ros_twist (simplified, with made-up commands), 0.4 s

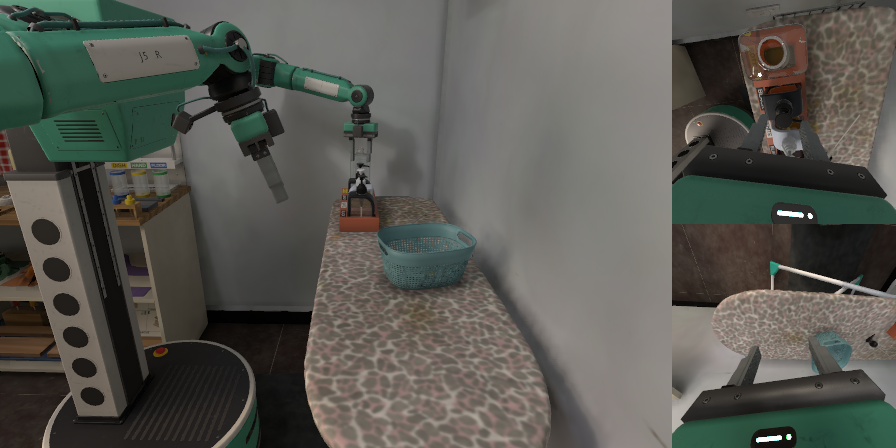R 461 -297 1005, 33 8 -94, -25 97 0, 71. L 613 477 902, 0 -1 -100, 95 -31 0, 48. Base. Camera 579 -910 1170, -4 94 -35, 100 4 -1

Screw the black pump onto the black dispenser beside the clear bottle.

right_twist: {linear: {x: 0.000, y: 0.000, z: 0.000}, angular: {x: 0.00, y: 0.00, z: 0.00}}
right_gripper: {position: 0.071}
left_twist: {linear: {x: 0.000, y: -0.001, z: -0.001}, angular: {x: 0.01, y: 0.03, z: 2.12}}
left_gripper: {position: 0.048}
cmd_vel: {linear: {x: 0.000, y: 0.000}, angular: {z: 0.000}}
